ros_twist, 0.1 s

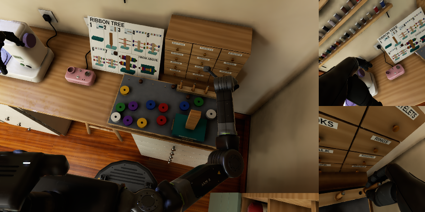R 601 -474 130, 0 7 -100, 78 -62 -4, 0, tips 15 39 124, 24 56 126, 6 51 125, -10 40 60, -21 39 55. L 414 323 468, 0 0 -100, -100 0 0, 96, tips 15 12 123, 24 -105 124, 6 -106 125, -10 -40 66, -22 -39 60. Base. Camera 72 -250 1059, 38 7 -92, 17 -99 0

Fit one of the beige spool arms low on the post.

right_twist: {linear: {x: -0.025, y: 0.012, z: 0.120}, angular: {x: 0.68, y: -0.04, z: 0.23}}
right_gripper: {position: 0.000}
right_thumb: {thumb_x: 0.000, thumb_y: 0.000, thumb_z: 0.000}
right_index: {index_x: 0.000, index_y: 0.000, index_z: 0.000}
right_middle: {middle_x: 0.000, middle_y: 0.000, middle_z: 0.000}
right_ring: {ring_x: 0.000, ring_y: 0.000, ring_z: 0.000}
right_little: {little_x: 0.000, little_y: 0.000, little_z: 0.000}
left_twist: {linear: {x: 0.000, y: 0.000, z: 0.000}, angular: {x: 0.00, y: 0.00, z: 0.00}}
left_gripper: {position: 0.096}
left_thumb: {thumb_x: 0.000, thumb_y: 0.000, thumb_z: 0.000}
left_index: {index_x: 0.000, index_y: 0.000, index_z: 0.000}
left_middle: {middle_x: 0.000, middle_y: 0.000, middle_z: 0.000}
left_ring: {ring_x: 0.000, ring_y: 0.000, ring_z: 0.000}
left_little: {little_x: 0.000, little_y: 0.000, little_z: 0.000}
cmd_vel: {linear: {x: 0.000, y: 0.000}, angular: {z: 0.00}}
